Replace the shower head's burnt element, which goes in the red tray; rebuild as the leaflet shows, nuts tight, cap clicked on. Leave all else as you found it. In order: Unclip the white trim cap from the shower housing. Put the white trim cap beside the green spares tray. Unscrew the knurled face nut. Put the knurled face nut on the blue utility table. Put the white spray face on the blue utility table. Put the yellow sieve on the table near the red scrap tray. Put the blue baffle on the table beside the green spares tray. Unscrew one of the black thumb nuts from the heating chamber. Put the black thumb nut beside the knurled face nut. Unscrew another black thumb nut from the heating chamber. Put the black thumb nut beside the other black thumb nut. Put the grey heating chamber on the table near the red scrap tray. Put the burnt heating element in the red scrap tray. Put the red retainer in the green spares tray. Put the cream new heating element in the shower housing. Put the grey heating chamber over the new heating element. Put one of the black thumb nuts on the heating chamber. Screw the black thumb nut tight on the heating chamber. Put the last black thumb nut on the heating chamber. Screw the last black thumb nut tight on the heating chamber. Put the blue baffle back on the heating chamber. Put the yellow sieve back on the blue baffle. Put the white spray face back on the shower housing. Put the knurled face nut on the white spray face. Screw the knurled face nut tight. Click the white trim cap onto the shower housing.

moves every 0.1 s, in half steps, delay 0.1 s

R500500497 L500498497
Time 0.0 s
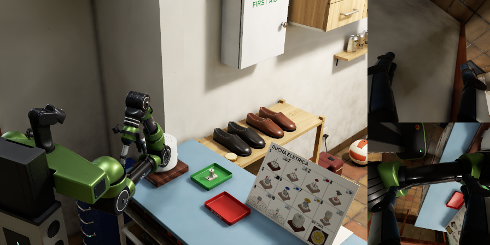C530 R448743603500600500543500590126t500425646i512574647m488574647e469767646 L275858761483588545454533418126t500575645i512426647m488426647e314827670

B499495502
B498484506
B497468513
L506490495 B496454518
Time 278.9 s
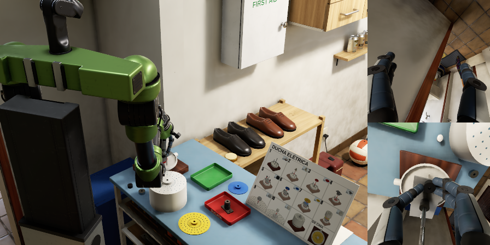C530 R477785680500600500444500417016t500482644i512515646m488516646e467746579 L289758729479588543463533413126t500575645i512426647m488426647e338727643

R502498496502648499500
R502498496501652497500
R502496496501644497500t500511497i500493498m500491497
Rt500503499i500498499m500497499
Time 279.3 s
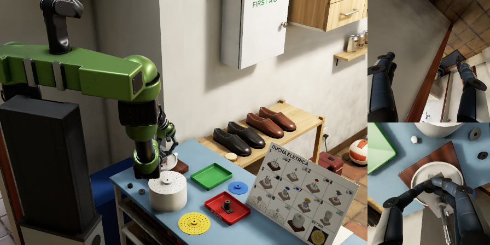C530 R477786680499600500402499480015t500483644i512515646m488516646e465742588 L289758729479588543463533413126t500575645i512426647m488426647e338727643

R503496498499536498500t500499500i500501500m500501500
R502498499499462498500t500498500i500502500m500502500
R502498499500406500500t500497500i500503500m500503500
R502498499500370500500t500497500
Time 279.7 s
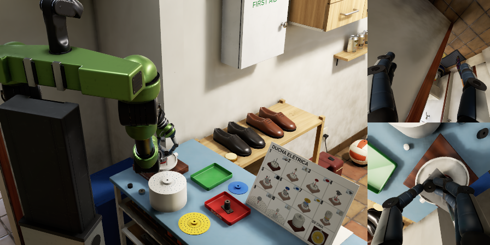C530 R477785680500600500400500498020t500481645i512518646m488518647e464739594 L289758729479588543463533413126t500575645i512426647m488426647e338727643

R502498499500354500500
R502498499502350499500t500499500i500503500m500503500
R500498500503354498500t500502501i500497500m500496500
R503498501503384498500t500503501i500496500m500495500
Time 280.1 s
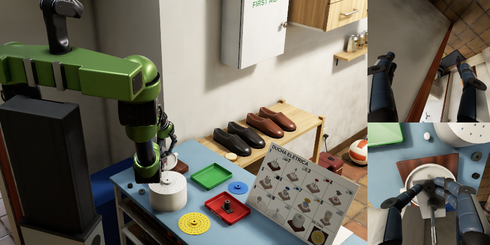C530 R477785680500600499430499429025t500479645i512520646m488520647e465744584 L289758729479588543463533413126t500575645i512426647m488426647e338727643

R502498499504424500500t500503501
R502498499503478501500t500501500i500501500m500499500
R502498496503526501500t500504498i500498499m500497498
R503498498501576502500t500509496i500494498m500493497
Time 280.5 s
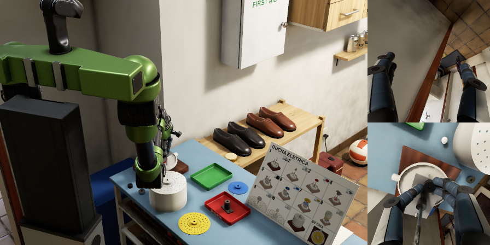C530 R477785680500600500462500408019t500481646i512517646m488517647e467746579 L289758729479588543463533413126t500575645i512426647m488426647e338727643

R502500496500614500500t500507497
R502498496500638500500t500505498i500496499m500495498
R502498496502648499500t500506498i500496499m500494498
R502498496502650499500t500508497i500495498m500493498
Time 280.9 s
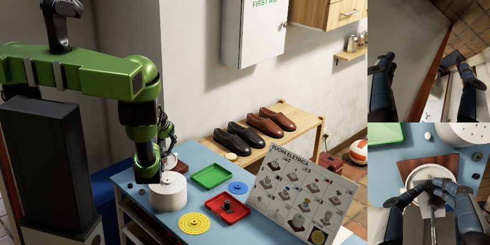C530 R477785680499600499417499444015t500483644i512515646m488515646e466744583 L289758729479588543463533413126t500575645i512426647m488426647e338727643

R502498496501644497500t500510496i500494497m500492497
R502496496501606497500t500511496i500492497m500491497
R503496498499562498500t500513495i500491497m500490496
R503496498499526498500
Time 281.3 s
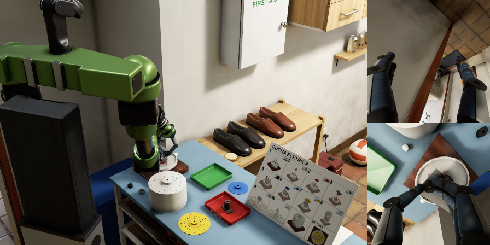C530 R477786680500600501401500511014t500484644i512515645m488515646e464739594 L289758729479588543463533413126t500575645i512426647m488426647e338727643

Rt500510497i500492498m500491497
Rt500511496i500491497m500489497
Rt500512495i500490496m500489496
Rt500509496i500492497m500491497
R502498499500488500500t500503499i500497499m500497499
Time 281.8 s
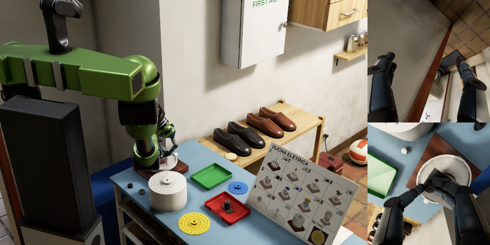C530 R478785680500600500402500517014t500484644i512515646m488515646e464738596 L289758729479588543463533413126t500575645i512426647m488426647e338727643

R502498499500472500500t500499500i500501500m500501500
R502498499500434500500t500498500i500502500m500502500
R502498499500396500500t500497500i500503500m500504500
R501500497500368500500t500497500i500503500
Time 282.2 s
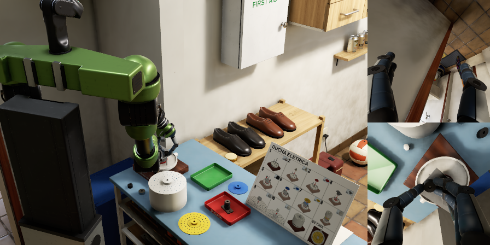C530 R478785680500600500400500498018t500482644i512518646m488517646e464739594 L289758729479588543463533413126t500575645i512426647m488426647e338727643

R501500497502354499500t500497500m500503500
R501498497502350499500
R500496500504354500500t500502501i500497500m500496500
R503496501504384500500
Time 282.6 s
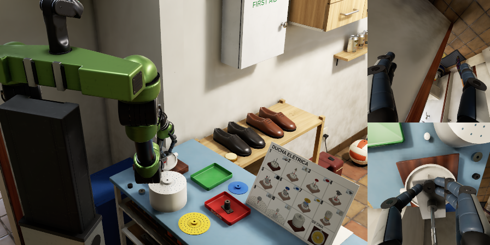C530 R477786680500600498430499429024t500479644i512520646m488520646e465744584 L289758729479588543463533413126t500575645i512426647m488426647e338727643

R503498501504424500500i500496500
R502498499503480501500t500500499i500501500m500500499
R502498499503526501500t500505498i500496499m500496499
R502498496501576502500t500511495i500492497m500491497
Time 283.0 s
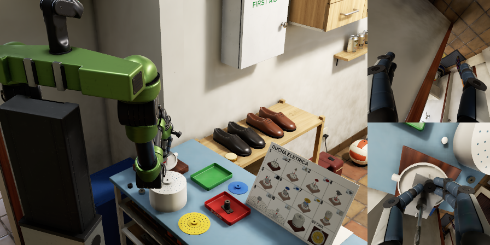C530 R477785680500600500461500408020t500481645i512518646m488517646e467746579 L289758729479588543463533413126t500575645i512426647m488426647e338727643

R502498496500612500500t500514494i500489496m500489496
R502498496500636500500t500512495m500489496
R502498496502648499500t500513495i500490497m500489496
R502498496501652497500
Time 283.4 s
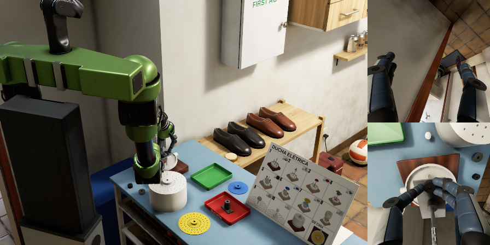C530 R477786680499600500418499443015t500483644i512516646m488516646e466744583 L289758729479588543463533413126t500575645i512426647m488426647e338727643

R502496496501644497500t500510497i500493498m500492497
Rt500503499i500498499m500497499
R501496497499536498500t500499500i500501500m500501500
R502498499499462498500t500498500i500502500m500502500
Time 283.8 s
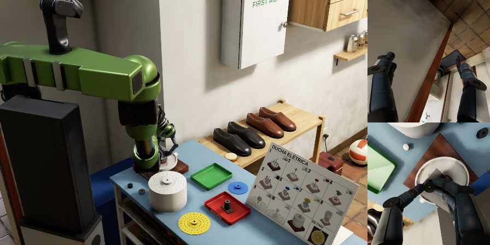C530 R478785680500600501400500508017t500483644i512517646m488516646e464739594 L289758729479588543463533413126t500575645i512426647m488426647e338727643

R502498499500406500500t500497500i500503500m500503500
R502498499500370500500
R502498496500356500500
R501498497502350499500i500502500m500503500
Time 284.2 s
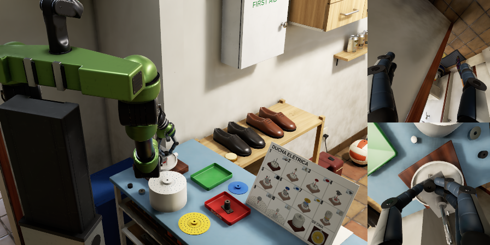C530 R477785680499600499407499462022t500480644i512520646m488519646e464742589 L289758729479588543463533413126t500575645i512426647m488426647e338727643

R502498499503354498500t500501501i500497500m500497500
R503498501503384498500t500502501
R503498501504424500500
R502498499503480501500t500504501i500497501m500497501
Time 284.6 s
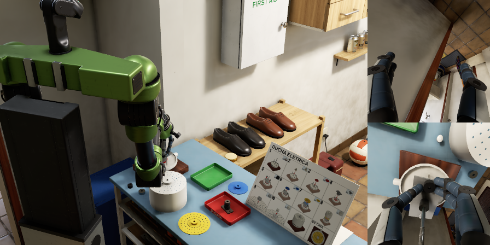C530 R477785680501600499456500410020t500481645i512518646m488518646e467746580 L289758729479588543463533413126t500575645i512426647m488426647e338727643

R501498497503526501500t500502500i500499500m500498500
R502498496500576500500t500507497i500495498m500494498
R502500496500612500500t500509496i500494497m500492497
R502500496500636500500
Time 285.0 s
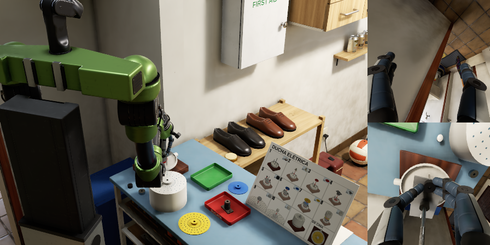C530 R477785680500600500444500417016t500483645i512516646m488516646e467746580 L289758729479588543463533413126t500575645i512426647m488426647e338727643

R502498496502648499500t500511496i500493498m500491497
R502498496502652499500t500512496i500492498m500490497
R502496496501644497500t500510496i500493498m500492497
R502496496501596497500t500503499i500498499m500498499
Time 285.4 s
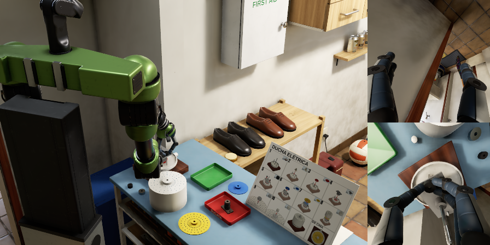C530 R478786680499600500402499481014t500484644i512515645m488515646e465742589 L289758729479588543463533413126t500575645i512426647m488426647e338727643

R502496496499534498500t500499500i500501500m500501500
R502498499499460498500t500497500i500502500m500502500
R502498499500406500500t500496500i500503500m500503500
R502498499500370500500t500496500i500503500m500503500
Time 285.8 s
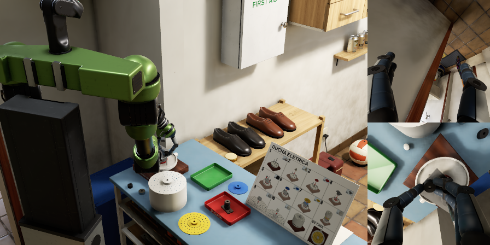C530 R478785680500600500400500497018t500482645i512517646m488517646e464739594 L289758729479588543463533413126t500575645i512426647m488426647e338727643

R501498497500356500500m500503500
R502498499502350499500i500502500m500503500
R500498500503354498500t500502501i500497501m500496500
R503498501503384498500t500503501
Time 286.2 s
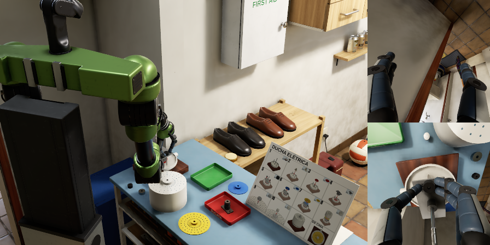C530 R477786680499600498429499429024t500478645i512519646m488520646e465744584 L289758729479588543463533413126t500575645i512426647m488426647e338727643

R503498501504424500500
R502498499503478501500t500501500i500499500m500500501
R502498499503526501500t500506498i500495498m500496499
R502498496501576502500t500511495i500491496m500492497
